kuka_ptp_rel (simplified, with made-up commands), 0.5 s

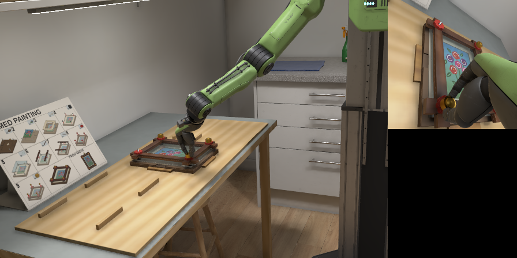R joints 18 37 48 -86 99, 356 -583 80, -11 7 -99, -48 -87 0, 9, tips 14 30 124, 15 63 125, 7 45 63, -10 42 56. Torso joints 887. Base. Camera 1692 152 648, -84 -45 -30, -45 89 -7

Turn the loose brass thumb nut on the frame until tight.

PTP_REL {A1 8.28, A2 -0.75, A3 -12.84, A4 -1.02, A5 12.44}
GRIP(0.0)
